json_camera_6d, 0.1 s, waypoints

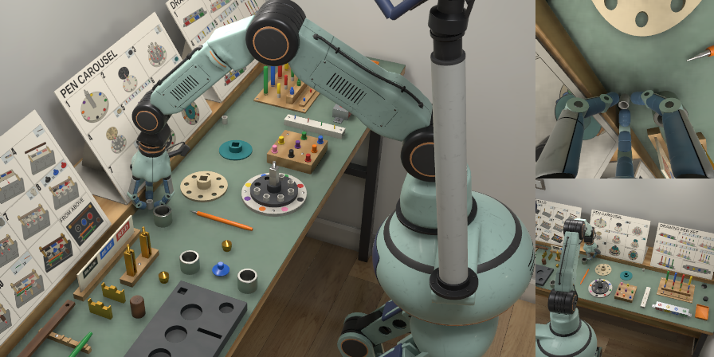R -274 52 1835, -12 77 62, 17 64 -75, 21, tips 0 -18 146, 16 9 146, -16 10 146. Base. Camera 1187, 0 -79 -61
{"arm": {"position": [-0.274, 0.052, 1.835], "rotation": [0.977, -0.015, 0.211, 0.172, 0.635, -0.753], "gripper": 0.021, "thumb": [0.000, -0.018, 0.146], "index": [0.016, 0.009, 0.146], "middle": [-0.016, 0.010, 0.146]}, "base": [0.000, 0.000, 0.000]}

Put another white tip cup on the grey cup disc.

{"arm": {"position": [-0.275, 0.052, 1.835], "rotation": [0.977, -0.012, 0.213, 0.172, 0.635, -0.753], "gripper": 0.013, "thumb": [0.000, -0.014, 0.146], "index": [0.012, 0.007, 0.146], "middle": [-0.012, 0.008, 0.146]}, "base": [0.000, 0.000, 0.000]}
